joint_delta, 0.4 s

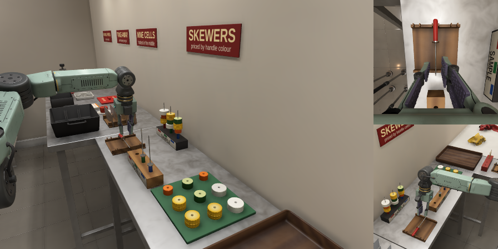R joints -83 110 93 84 83 89 -87, 667 417 94, 1 23 -97, 100 -7 0, 26. Torso joints 585. Camera 359 -573 489, 50 79 -35, 84 -54 0

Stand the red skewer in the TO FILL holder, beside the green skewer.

R494487533545623460453500
